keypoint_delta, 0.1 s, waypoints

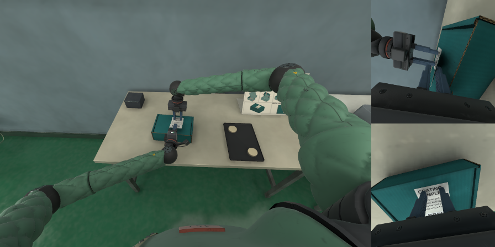R -50 677 647, -2 99 -14, 99 0 -11, 30. L -61 664 560, 11 14 98, -1 99 -14, 13. Base. Head -12 48. Camera 1554, 0 75 66, 100 0 0

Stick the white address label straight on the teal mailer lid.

R499505500503500500503499500 L500499498499501500499501500 B500500500 E498499
